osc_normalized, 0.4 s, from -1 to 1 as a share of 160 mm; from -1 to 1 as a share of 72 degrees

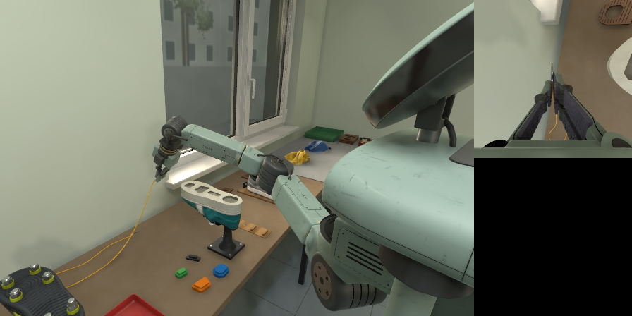R 981 19 1008, 52 1 -85, -79 -37 -49, 3. Base. Camera 58 467 1439, 69 -64 -33, -67 -74 3

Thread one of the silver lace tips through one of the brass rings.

[0.001, -0.007, 0.008, 0.002, -0.003, -0.006, 1.00, 0.000, 0.000, 0.000]
